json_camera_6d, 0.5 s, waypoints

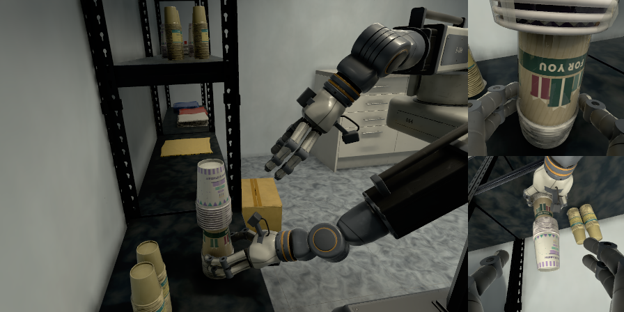R 83 2 530, -62 70 35, -14 34 -93, 91, tips 0 -55 146, 12 54 147, -12 54 147. L -32 216 629, -86 22 46, 37 -35 86, 68, tips 0 46 145, 12 -37 147, -12 -41 146. Camera 482, -3 -93 -36
{"right": {"position": [0.083, 0.002, 0.530], "rotation": [0.771, 0.627, 0.109, -0.144, 0.339, -0.930], "gripper": 0.091, "thumb": [0.000, -0.055, 0.146], "index": [0.012, 0.054, 0.147], "middle": [-0.012, 0.054, 0.147]}, "left": {"position": [-0.032, 0.216, 0.629], "rotation": [-0.349, -0.911, -0.222, 0.369, -0.351, 0.861], "gripper": 0.068, "thumb": [0.000, 0.046, 0.145], "index": [0.012, -0.037, 0.147], "middle": [-0.012, -0.041, 0.146]}}

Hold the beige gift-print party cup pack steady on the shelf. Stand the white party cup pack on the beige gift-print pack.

{"right": {"position": [0.083, 0.002, 0.530], "rotation": [0.771, 0.627, 0.109, -0.144, 0.339, -0.930], "gripper": 0.092, "thumb": [0.000, -0.056, 0.146], "index": [0.012, 0.054, 0.147], "middle": [-0.012, 0.054, 0.147]}, "left": {"position": [-0.031, 0.216, 0.629], "rotation": [-0.354, -0.910, -0.218, 0.361, -0.348, 0.865], "gripper": 0.077, "thumb": [0.000, 0.051, 0.145], "index": [0.012, -0.042, 0.147], "middle": [-0.012, -0.046, 0.146]}}
